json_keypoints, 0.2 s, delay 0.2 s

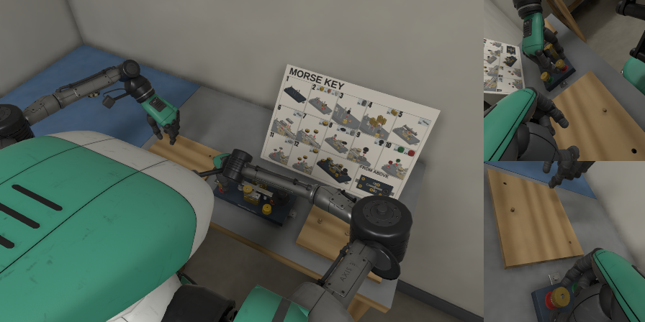R 462 86 47, 0 0 -100, 74 67 0, 20, tips 15 23 124, 15 72 126, 6 43 73, -10 41 64, -22 40 57. L 502 301 93, 0 0 -100, 6 100 0, 15, tips 15 -25 124, 15 -68 126, 6 -43 74, -10 -40 66, -21 -39 59. Base. Camera -45 -220 849, 58 28 -77, 44 -90 1
{"right": {"points": [461.9, 85.7, 166.8, 447.0, 72.3, 46.9, 476.3, 99.0, 46.8], "thumb": [14.9, 22.7, 124.1], "index": [15.1, 71.6, 125.5], "middle": [6.3, 42.9, 73.0], "ring": [-9.8, 40.9, 64.2], "little": [-21.5, 39.5, 57.1]}, "left": {"points": [501.8, 300.0, 213.3, 502.6, 318.2, 93.3, 500.5, 282.9, 93.2], "thumb": [14.7, -25.4, 124.4], "index": [14.9, -68.5, 125.6], "middle": [6.4, -43.1, 74.0], "ring": [-10.1, -40.0, 65.9], "little": [-21.1, -39.5, 59.0]}, "base": [0.0, 0.0, 0.000]}

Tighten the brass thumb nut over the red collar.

{"right": {"points": [462.2, 85.4, 173.9, 447.3, 72.0, 53.9, 476.5, 98.6, 53.8], "thumb": [15.0, 22.3, 124.1], "index": [15.0, 71.3, 125.5], "middle": [6.1, 43.1, 74.4], "ring": [-9.8, 39.9, 65.8], "little": [-21.5, 39.5, 59.0]}, "left": {"points": [501.8, 299.9, 213.3, 502.6, 318.0, 93.4, 500.5, 282.9, 93.2], "thumb": [14.6, -25.2, 124.4], "index": [14.7, -68.3, 125.6], "middle": [6.3, -43.2, 74.2], "ring": [-10.1, -39.7, 65.2], "little": [-20.9, -39.5, 59.1]}}
